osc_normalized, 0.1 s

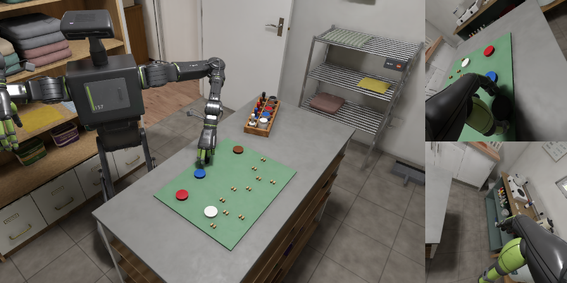R 411 -271 381, 0 0 -100, 100 0 0, 96, tips 15 -12 123, 21 106 124, 4 106 125, -13 107 122, -28 104 102. L 321 350 33, 0 0 -100, -84 55 0, 60, tips 15 -9 124, 24 -84 125, 6 -84 125, -10 -40 66, -21 -39 60. Base. Camera 1272 53 908, -74 26 -62, 34 94 0

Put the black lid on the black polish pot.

[0.000, 0.000, 0.000, 0.000, 0.000, 0.000, -1.00, 0.000, 0.000, 0.000, 0.000, 0.000, 0.000, 0.000, 0.000, 0.000, 0.000, 0.000, 0.000, 0.000, 0.000, 0.000, 0.004, -0.002, -0.023, 0.000, 0.000, 0.000, -0.11, 0.001, -0.014, 0.000, 0.000, 0.022, 0.000, 0.000, 0.022, 0.000, 0.000, 0.000, 0.000, 0.000, 0.000, 0.000, 0.000, 0.000, 0.000]
